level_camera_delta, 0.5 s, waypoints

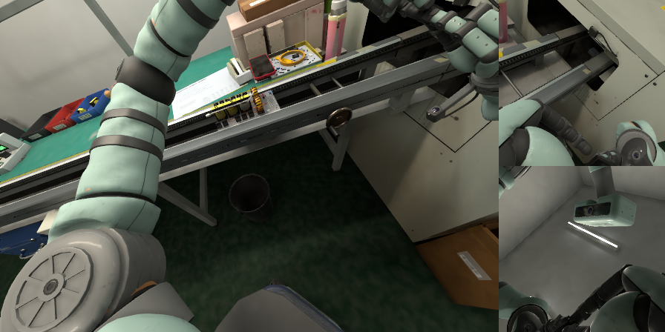R 197 119 254, -66 -47 59, -34 -52 -79, 0, tips 13 33 104, 14 46 105, 6 38 53. L 180 106 273, 63 47 -63, -33 -57 -75, 9, tips 13 -24 105, 13 -54 105, 6 -37 62. Camera 1101, -22 79 57, 96 27 0

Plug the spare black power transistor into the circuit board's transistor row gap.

R500500500t501508497i501493498m500500500 L503502496500500500492t500494500i500505500m500500500
